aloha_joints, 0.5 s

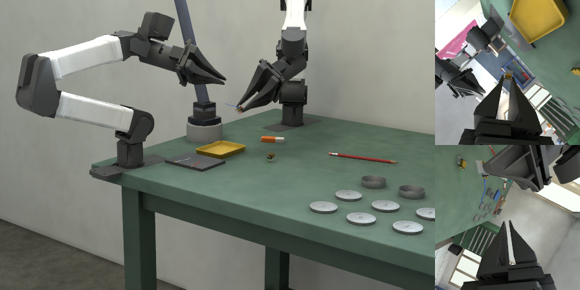R joints 84 -70 150 32 143 73, 191 -121 205, 85 47 -22, -12 59 80, 8. L joints 50 -13 141 -10 51 20, 188 -41 127, -5 -93 -37, 79 19 -59, 16. Camera 1432 -1307 522, -70 66 -27, 69 73 0
[0.880, -0.226, 2.467, -0.177, 0.892, 0.355, 0.21, 1.468, -1.228, 2.625, 0.558, 2.501, 1.268, 0.11]

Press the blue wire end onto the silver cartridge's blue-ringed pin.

[1.255, -0.093, 2.268, 0.287, 1.549, 0.293, 0.17, 1.468, -1.228, 2.625, 0.561, 2.501, 1.268, 0.11]
